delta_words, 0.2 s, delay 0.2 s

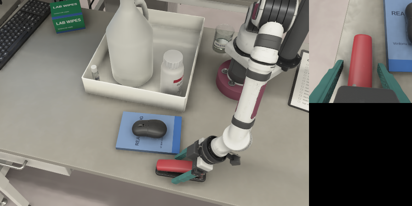R 70 797 369, -51 86 8, 16 0 99, 64. Camera 826, 0 79 61, 100 0 0

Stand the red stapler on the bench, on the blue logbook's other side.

R up 1 tipaway 0 close 40
